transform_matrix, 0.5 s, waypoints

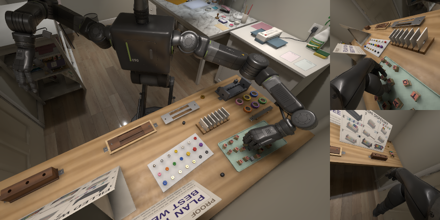R 317 -398 242, 0 0 -100, 100 0 0, 96, tips 15 -12 123, 21 106 124, 4 106 125, -13 107 122, -28 104 102. L 373 564 48, 0 -4 -100, -27 96 -4, 10, tips 15 -29 124, 15 -64 125, 6 -43 74, -10 -40 66, -21 -39 60. Base. Camera 721 218 694, -58 -9 -81, -15 99 0
right matrix: 0.000 1.000 -0.003 0.317 1.000 0.000 0.000 -0.398 0.000 -0.003 -1.000 0.242; gripper: 0.096; thumb: 0.015 -0.012 0.123; index: 0.021 0.106 0.124; middle: 0.004 0.106 0.125; ring: -0.013 0.107 0.122; little: -0.028 0.104 0.102
left matrix: -0.963 -0.270 0.005 0.373 -0.270 0.962 -0.037 0.564 0.005 -0.037 -0.999 0.048; gripper: 0.010; thumb: 0.015 -0.029 0.124; index: 0.015 -0.064 0.125; middle: 0.006 -0.043 0.074; ring: -0.010 -0.040 0.066; little: -0.021 -0.039 0.060
base: 0.000 0.000 0.000

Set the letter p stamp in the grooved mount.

right matrix: 0.001 1.000 -0.004 0.317 1.000 -0.001 0.001 -0.398 0.001 -0.004 -1.000 0.242
left matrix: -0.953 -0.303 0.015 0.373 -0.304 0.952 -0.037 0.565 -0.003 -0.040 -0.999 0.030; index: 0.015 -0.065 0.125; middle: 0.006 -0.043 0.075; ring: -0.010 -0.040 0.067
